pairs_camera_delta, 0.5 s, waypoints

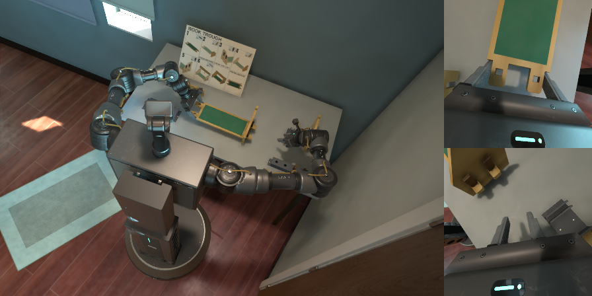R 320 -54 1715, -46 -4 89, 76 -53 37, 36. L -134 -208 1805, 40 58 71, -37 81 -46, 97. Base. Camera 1569, 10 -46 -88

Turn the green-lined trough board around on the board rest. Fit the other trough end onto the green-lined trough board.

R: position x=+62 y=-4 z=-12 rotation rx=-3.0 ry=+13.7 rz=+25.7 | L: position x=-189 y=-62 z=+12 rotation rx=-1.3 ry=+3.0 rz=+1.1 grip=-10 | base forward=+0 left=+0 turn_left=+0.0
